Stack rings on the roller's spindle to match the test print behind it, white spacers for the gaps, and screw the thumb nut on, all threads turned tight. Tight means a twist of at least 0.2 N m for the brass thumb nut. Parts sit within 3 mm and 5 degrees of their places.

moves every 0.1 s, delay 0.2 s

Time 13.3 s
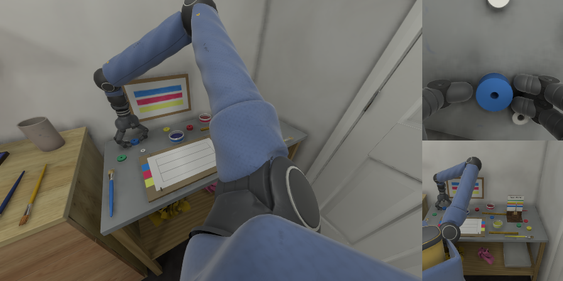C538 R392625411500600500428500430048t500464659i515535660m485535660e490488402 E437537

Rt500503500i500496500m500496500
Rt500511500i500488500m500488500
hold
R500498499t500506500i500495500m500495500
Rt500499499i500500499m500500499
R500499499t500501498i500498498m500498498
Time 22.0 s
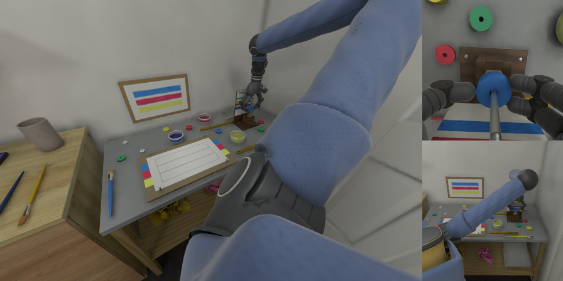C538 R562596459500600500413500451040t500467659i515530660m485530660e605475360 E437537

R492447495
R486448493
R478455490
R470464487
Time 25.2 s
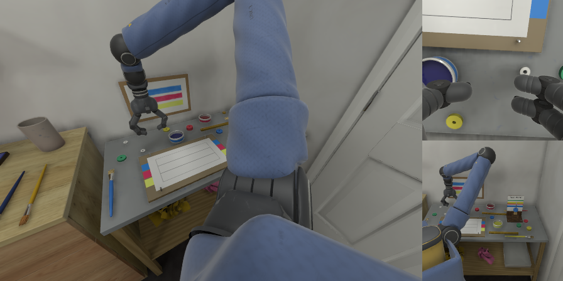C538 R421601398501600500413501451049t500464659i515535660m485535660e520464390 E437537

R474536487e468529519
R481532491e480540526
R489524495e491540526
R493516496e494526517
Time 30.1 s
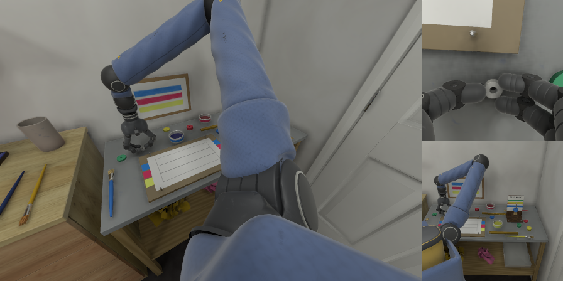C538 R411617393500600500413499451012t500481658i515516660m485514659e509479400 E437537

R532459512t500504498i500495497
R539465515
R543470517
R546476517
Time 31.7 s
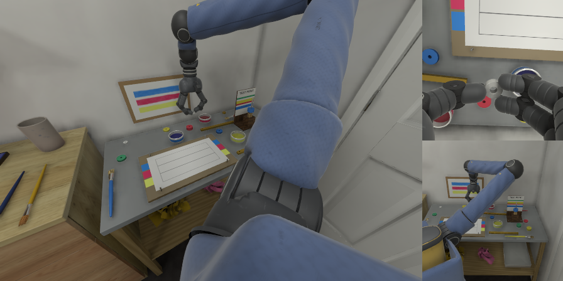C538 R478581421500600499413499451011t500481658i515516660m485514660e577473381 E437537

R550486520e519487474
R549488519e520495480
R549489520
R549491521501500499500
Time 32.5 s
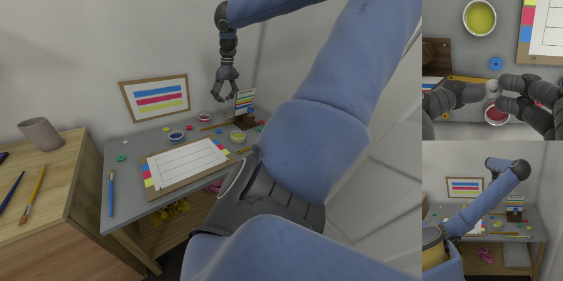C538 R520572439499600499413499451011t500481658i515516660m485514660e594463359 E437537

R549497522501500499500
R549499523
R548501523
R544502521
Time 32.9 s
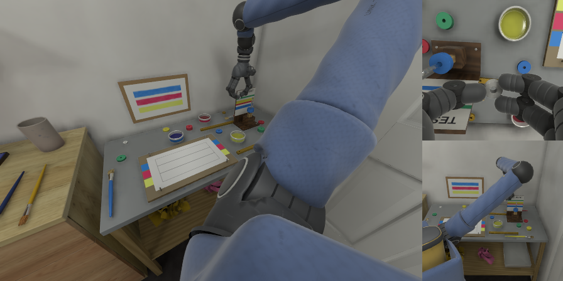C538 R541572448499600499413499451011t500481658i515516660m485514660e599464355 E437537

R537502518
R528501514t500503499i500494496
R520500509
R512499505
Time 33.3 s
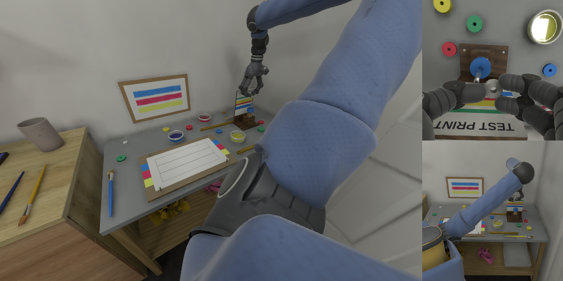C538 R558573457499600499413499451011t500481658i515516660m485514660e600464354 E437537

hold
hold
hold
hold
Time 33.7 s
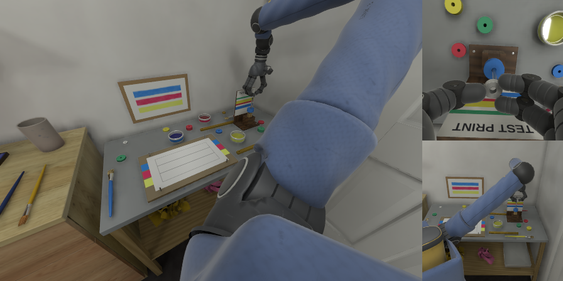C538 R563573459500600500413500451011t500481658i515516660m485514660e600465355 E437537

hold
R499499499
R498499499
hold
hold
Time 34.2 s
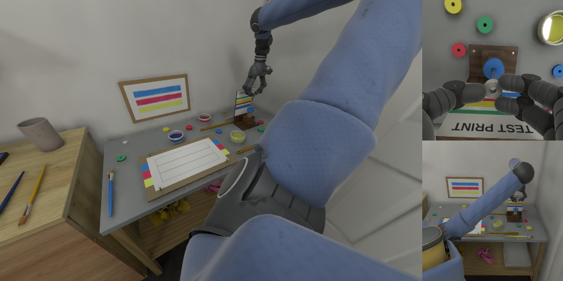C538 R562573459500600500413500451011t500481658i515516660m485514660e600465355 E437537

hold
R500502498
R500506499
R500507499
R500507499
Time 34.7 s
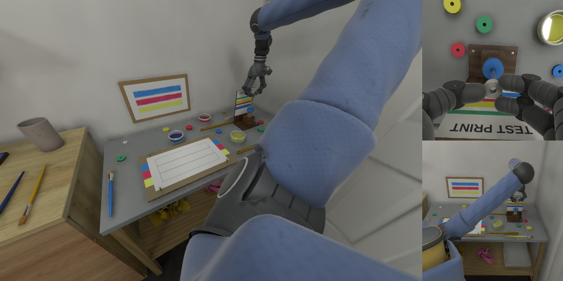C538 R562575459500600500413500451011t500481658i515516660m485514660e600465355 E437537

R499507499
R500509499
R500513499
R500518499
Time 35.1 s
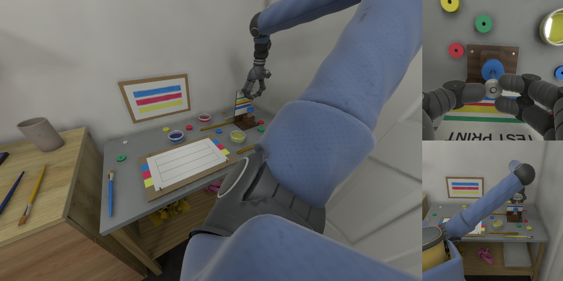C538 R562578459500600500413500451011t500481658i515516660m485514660e601467356 E437537

R500521499
R500521499
R500518498
R500514499
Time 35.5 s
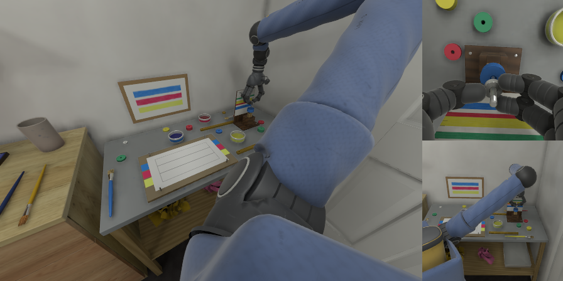C538 R562588459500600500413500451011t500481658i515516660m485514660e604472359 E437537

R499510499
R499506499
R500502499
hold
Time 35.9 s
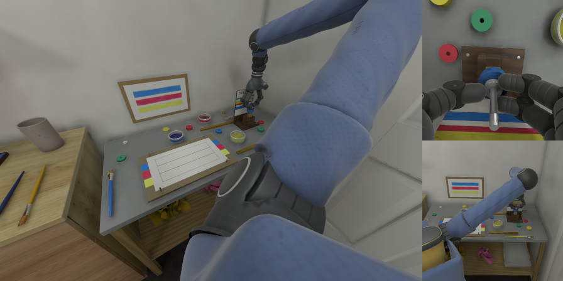C538 R562593459500600500413500451011t500481658i515516660m485514660e605474360 E437537

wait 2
Rt500503499i500496498m500498499
Rt500501500i500498500m500499500
R500498499t500499500i500501500m500501500
R500496499t500498500i500502500m500502500
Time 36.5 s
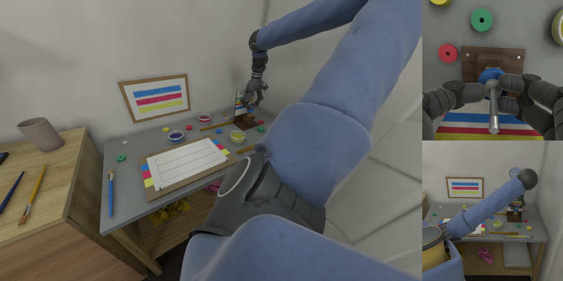C538 R562593459500600500413500451012t500480658i515516660m485513660e605474360 E437537

R499488499t500496500i500504500m500504500
R499478499500499500500t500495500i500505500m500505500
R501465500500495500500t500489500i500512500m500514500
R503457501500490500500t500487501i500516501m500518501
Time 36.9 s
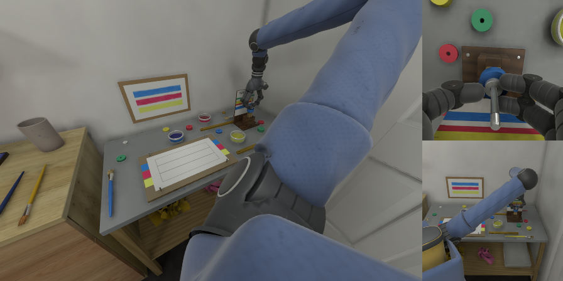C538 R562590459500600500413500451017t500477659i515518660m485516660e604472359 E437537

R508458501500485500500i500513500
R514467501500482500500
R520479501500482500500
R524491501501482500500i500501500
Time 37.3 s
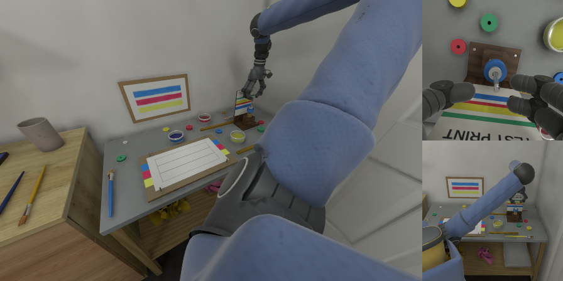C538 R565574460500600500422500437046t500465659i515533661m485533661e598463354 E437537

R525504501501480500500
R524514501500478500500
R520521502500477500500t500500499
R515525503501476500500
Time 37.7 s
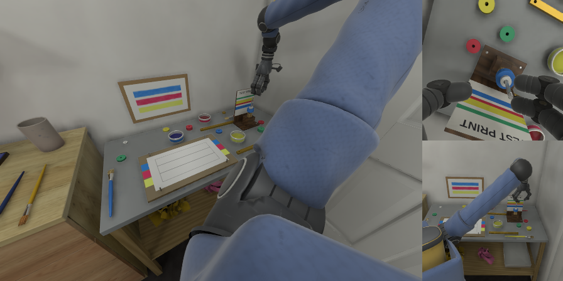C538 R573572461500600500440500420048t500463660i515535660m485534661e597460352 E437537

R512527503501475500500
R510528503501475500500
R509529503501476499500
R508530503501476499500
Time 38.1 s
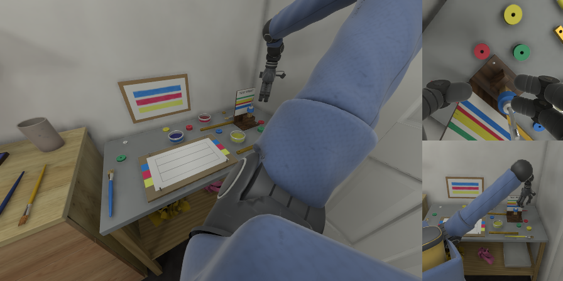C538 R580582463499600500472499404048t500464659i515535660m485534661e597462354 E437537

R506532503501476500500
R506534504501476500500
R506538504501476500500
R506540505501477500500
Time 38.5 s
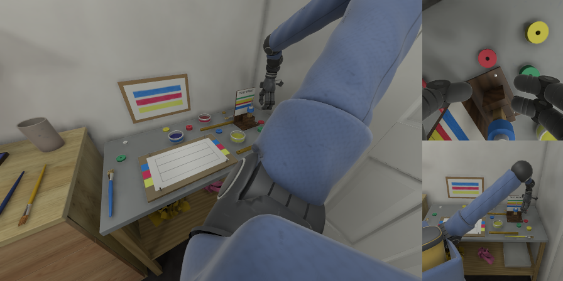C538 R584596464500600500507500400048t500464659i515535660m485534661e596465358 E437537

R505538504501483500500
R504532504501491500500
R503524502500496500500
R502515501
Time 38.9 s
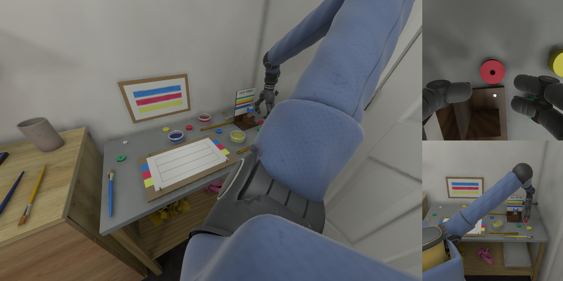C538 R586613467500600500538500408048t500464659i515535660m485535661e595470365 E437537

R501507500
hold
hold
hold
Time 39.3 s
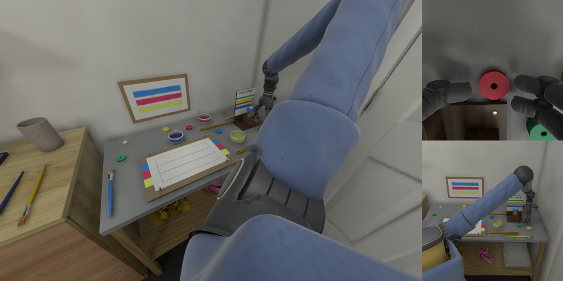C538 R587621467500600499542499409048t500464659i515535660m485535661e596475369 E437537

hold
hold
hold
R500498500
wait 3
R501499498
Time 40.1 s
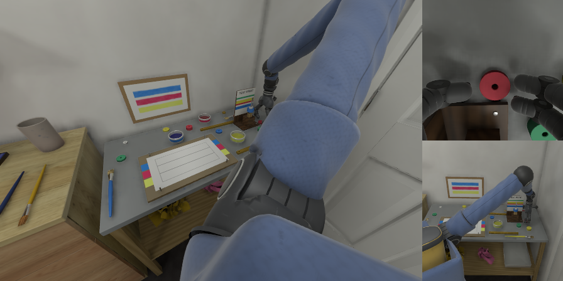C538 R587621468500600499541500409048t500464659i515535660m485535661e596475369 E437537

R501501498
R500502498
R499503498
R500504499
R500504499
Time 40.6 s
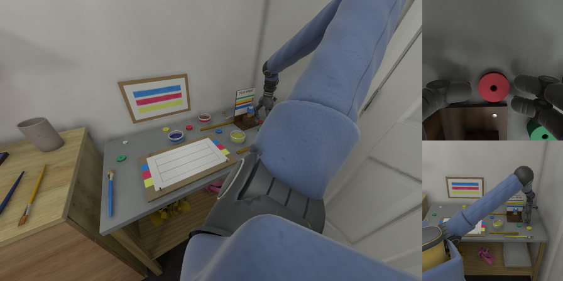C538 R587622467500600499541500409048t500464659i515535660m485535661e596475369 E437537

R500504499
R500503499
R500502499
R500501499
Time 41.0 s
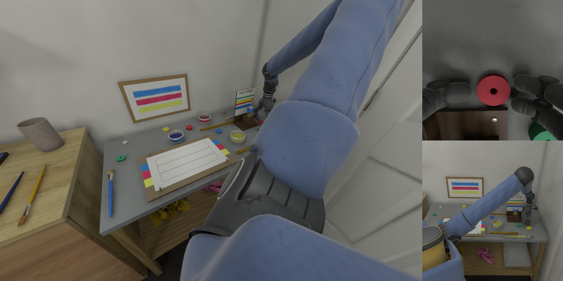C538 R587624467500600499541500409048t500464659i515535660m485535661e596476370 E437537

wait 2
Rt500508500i500492500m500492500
R500500499501500500500t500512500i500488500m500488500
hold
Rt500501500i500495500m500499500
